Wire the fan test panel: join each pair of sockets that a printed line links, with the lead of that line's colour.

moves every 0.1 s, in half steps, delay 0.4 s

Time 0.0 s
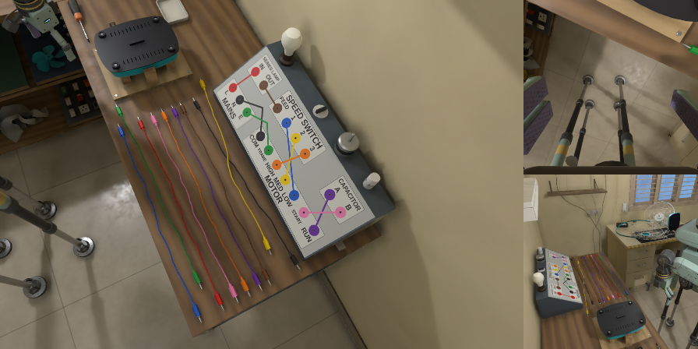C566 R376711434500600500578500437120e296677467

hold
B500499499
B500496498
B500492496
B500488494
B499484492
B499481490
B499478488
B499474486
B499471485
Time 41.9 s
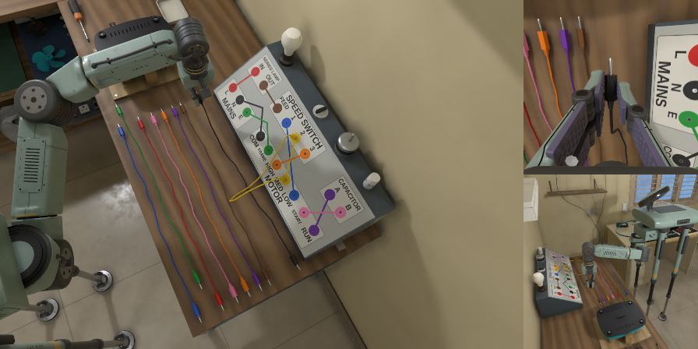C566 R477720405503600504593496538013e396683367

R559484441463528455500
R569494446465524454500e518574514
R576504451467522454500e527578511
R581520459475518459500
R582532473482512468500
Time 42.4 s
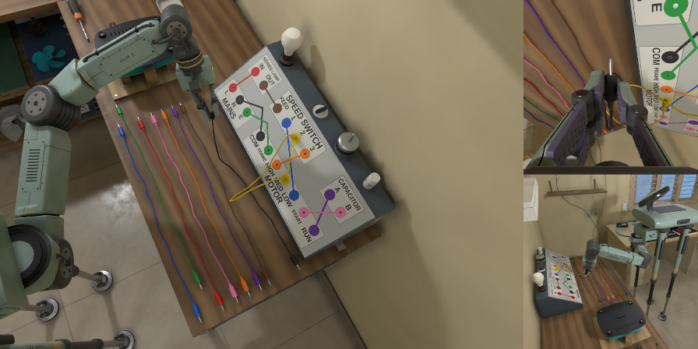C566 R488711386532588465594473518013e394693370

R569544492490506483500
R554550506
R539548515
R528538515
R513520510
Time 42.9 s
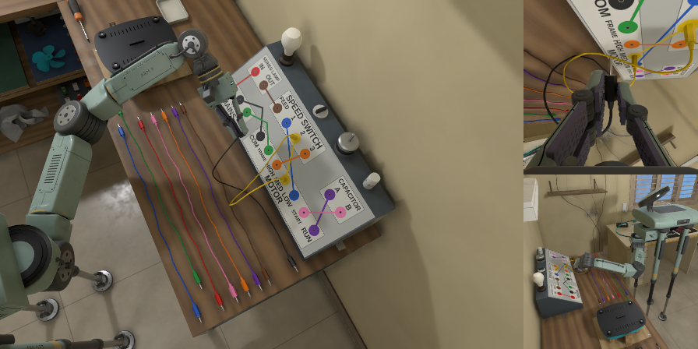C566 R508715375551562440582445513013e403713373

R504508502
hold
hold
hold
hold
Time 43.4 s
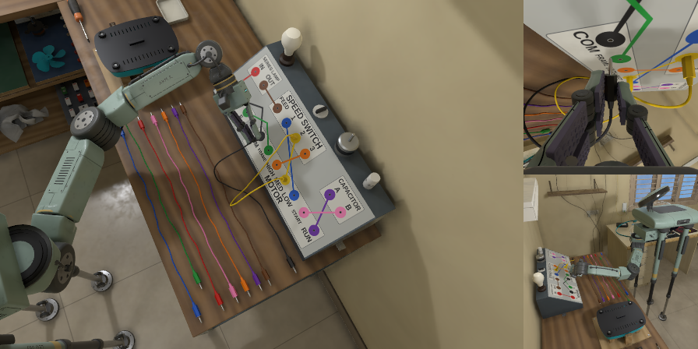C566 R516724378551561439582444513013e412718372

R503506506
R509512513e508498497
R509514513e508500497
R507510509e508498499
R505508507e506500499
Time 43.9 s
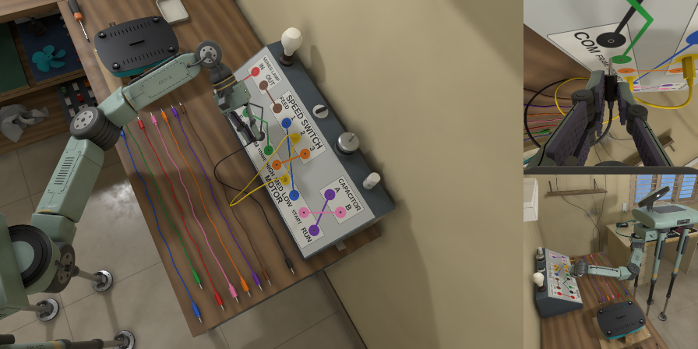C566 R516724378551561440582444513013e411718372

R504506504e504502498
R502506504e504500500
R502504504
hold
hold
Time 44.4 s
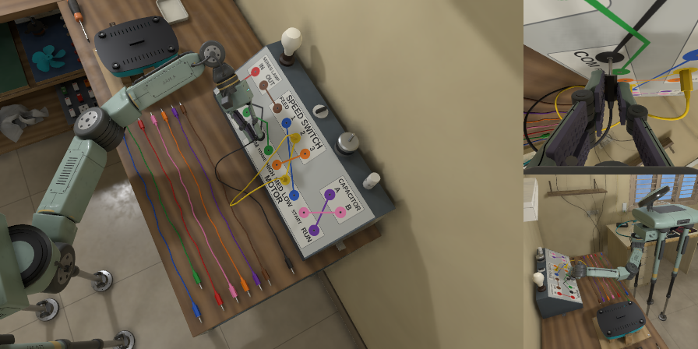C566 R518727381551561440582444513013e414717372

R499502506
R499502510
R498502516
R498504516500498500500
R500504516
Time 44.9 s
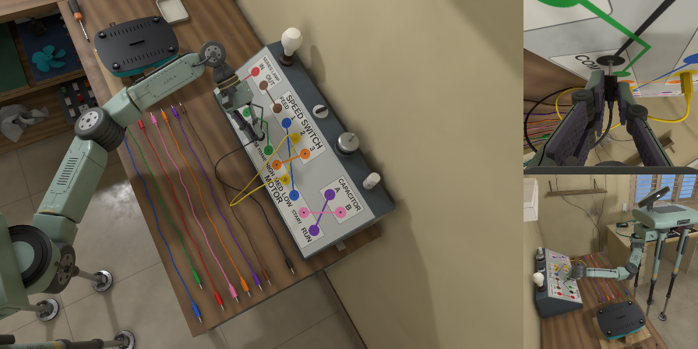C566 R518728381551561439582445513013e414717372

R500506514504496500500
R501504510514490502500
R502504504526482505500
R500502502534476506500
R500502500534478506510
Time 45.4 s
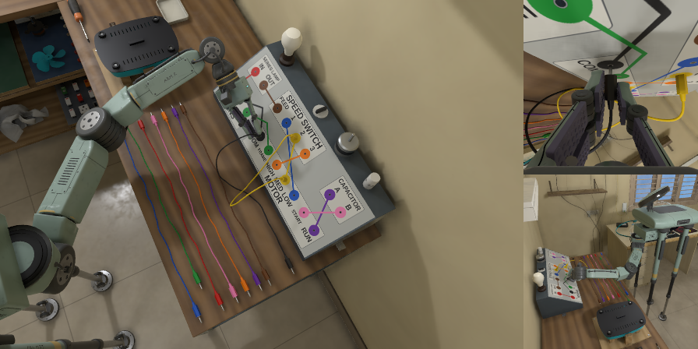C566 R517727384551560439582444513013e415717371

R500502502520486502505e466482502
R500502502
hold
R498498498502500502500
R495490493514492504500
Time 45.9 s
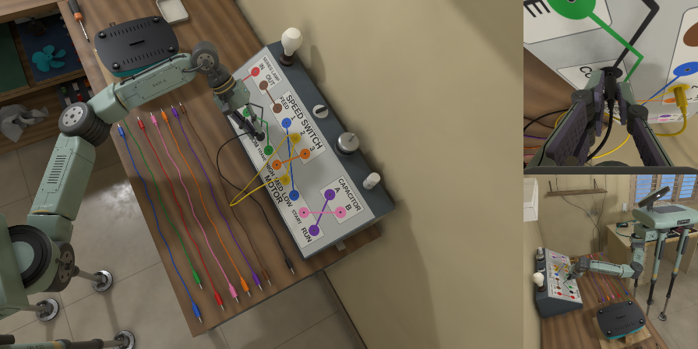C566 R517728384556574463582444513015e406714373

R489480489524484505500
R489482491518488502500
R495490495508494501500
hold
hold
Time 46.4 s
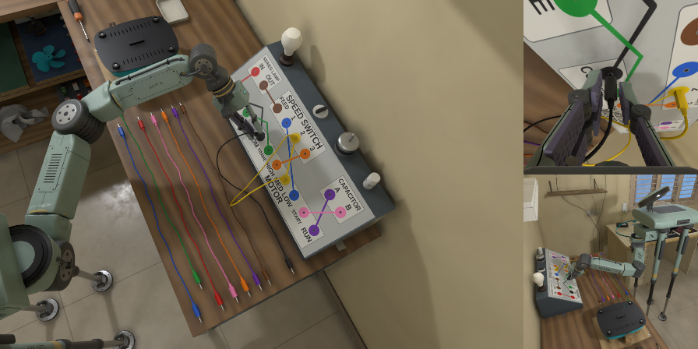C566 R517727384557577472582444513018e403711373

R498500500500502500482
hold
hold
hold
hold
hold
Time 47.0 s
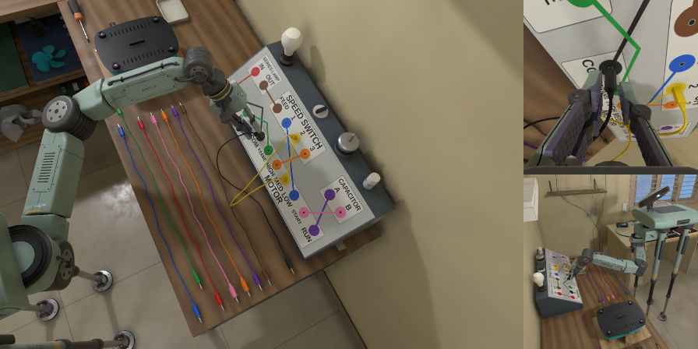C566 R515724383557579479582444513018e399707373

hold
hold
R502500500
R504504502
R506510503
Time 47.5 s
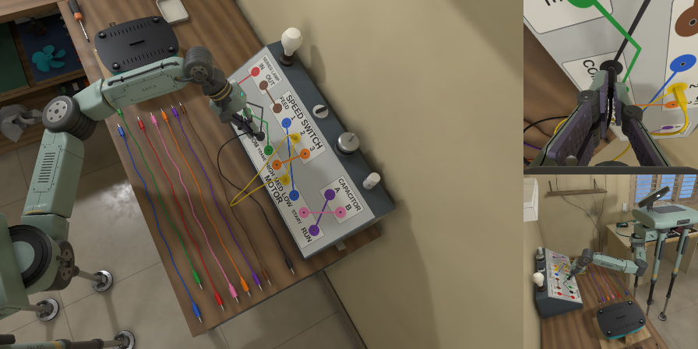C566 R515725383557579478582444513005e399708373

R507514505
R509518505500498500500
R511520505
R511522507
R511522505
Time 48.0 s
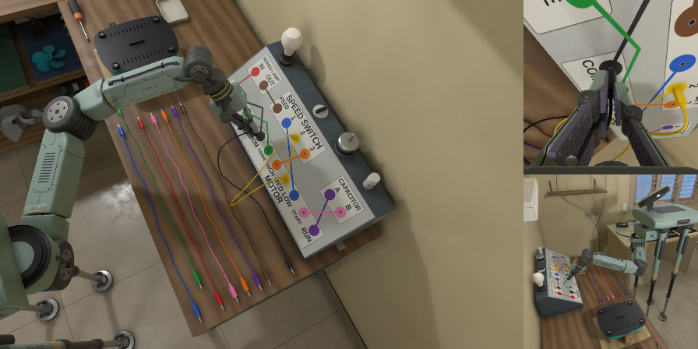C566 R515725383557579478582444513005e399708373

R511520505
hold
hold
R506514503
R502508502
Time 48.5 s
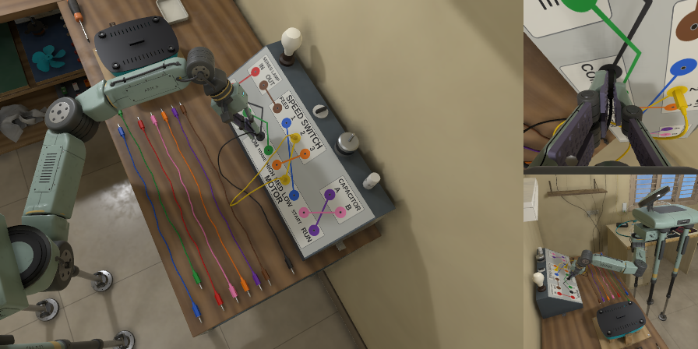C566 R516726384558579478582444513005e400709373

R500504500
R498500500
hold
hold
R498498500500500500512
hold
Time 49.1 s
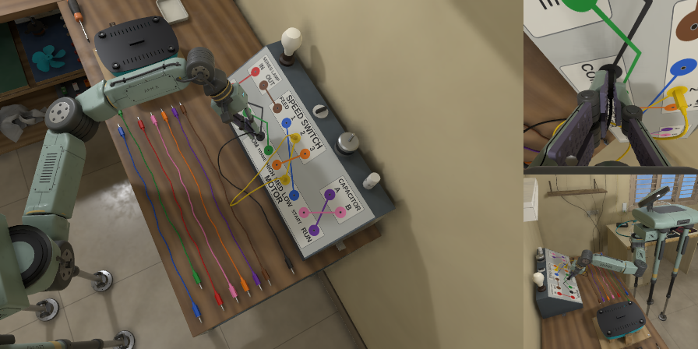C566 R516726384558579478582444513005e400709373

hold
hold
hold
hold
R494488501e494486499
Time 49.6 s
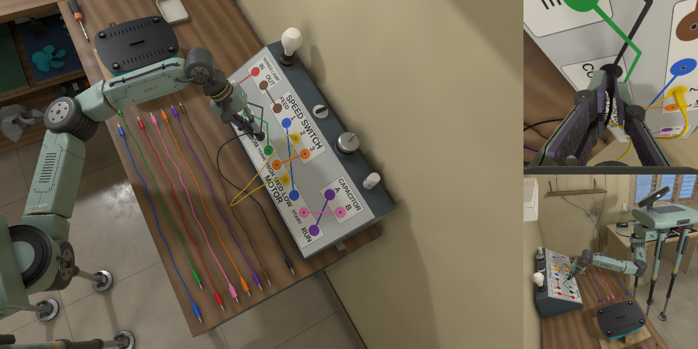C566 R516726384558579479582444514013e399709373

R479466506
R465438510500500500503
R459414509
R464406498506508501500e489448491
R477418477514520500500e503452492
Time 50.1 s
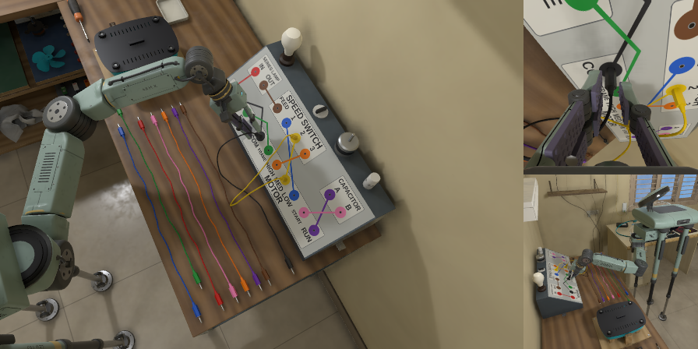C566 R515724384557579478582444513018e399708373

R489444460522534499500e507462493
R499470454528544499500e515478496
R506490450532550500500e521488496
R508500447532552498500
R509504441530554498500
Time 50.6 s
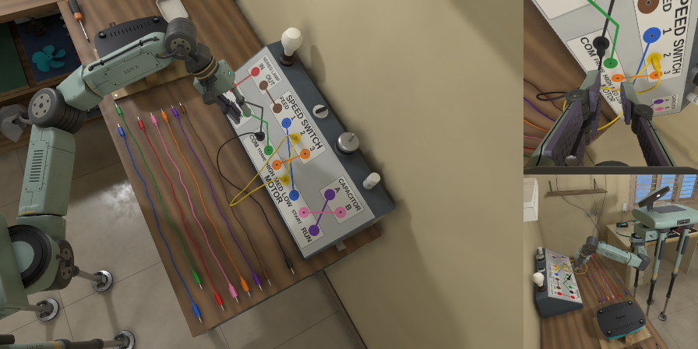C566 R506702382556580479582443501021e396697371

R510504435530554498500
R510508431529556497500e526496499
R512510429526556499500e529494497
R515512427526556499500e535496496
R517512425524554499500e539496494
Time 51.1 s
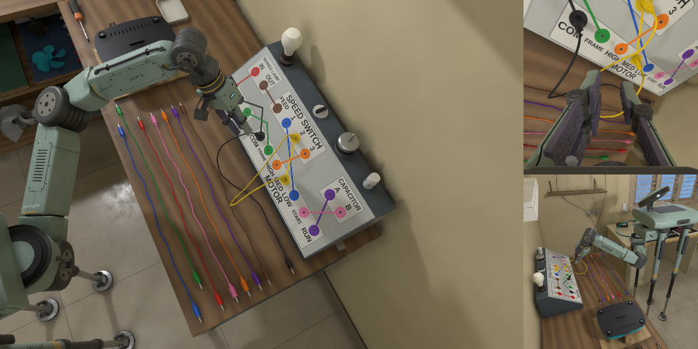C566 R508701368547586479569449449021e401694370

R521512426522556499500
R525514424522558499500
R529518427523556497500
R531520427521556496500e558498487
R537522426518558498500e565496481
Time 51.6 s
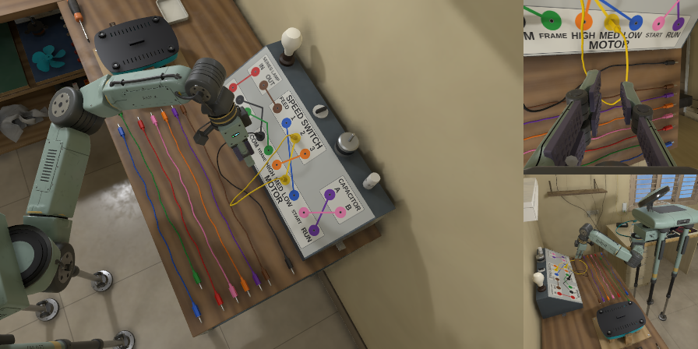C566 R511703348537590479531466411021e409693370

R543522428518560498500e573500476
R549526429516560498500e578504471
R550526431514558498500e578504467
R552528432514558498500e577506463
R559532430512560497500e582506455
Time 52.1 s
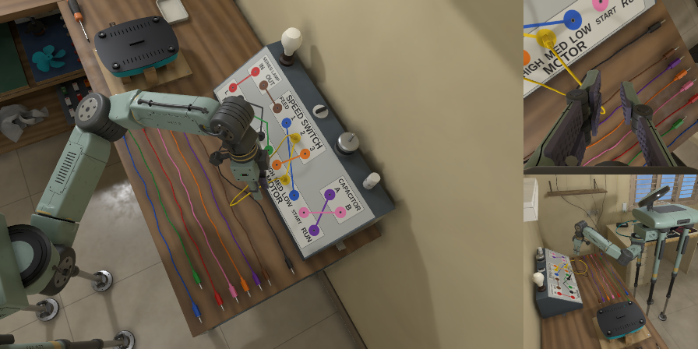C566 R520709328528594479480484403021e425693366

R558536434510558497500e578512453
R558540434510556497500e577514449
R551546442508542497500e562516455
R544554449504524498500e542520467
R532560464
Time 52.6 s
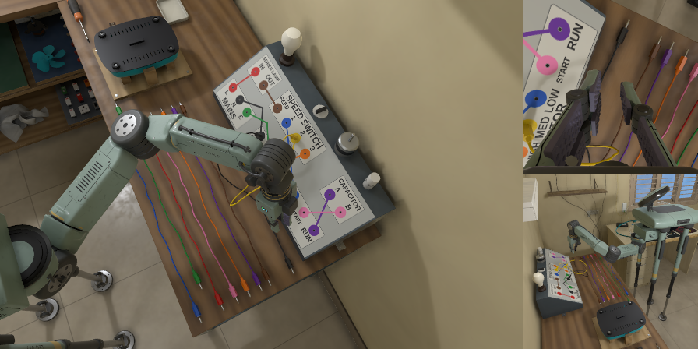C566 R534716310517596479431496428021e446694357

R518558482
R507544493
R500520498
hold
hold
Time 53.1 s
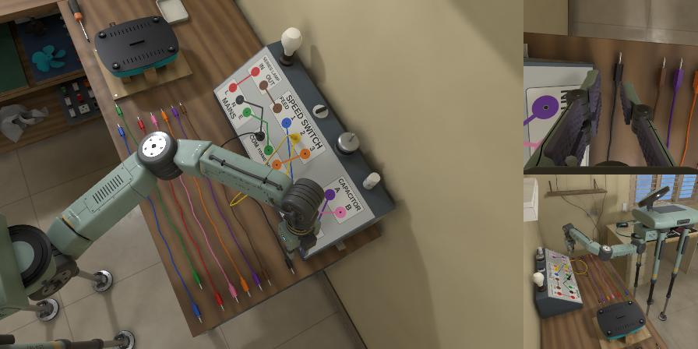C566 R546730297512597480415500448021e461699346

hold
hold
R496510498500510500500
R493524493500518500500
R489538491500518500500
R489544491500512500500e491522511
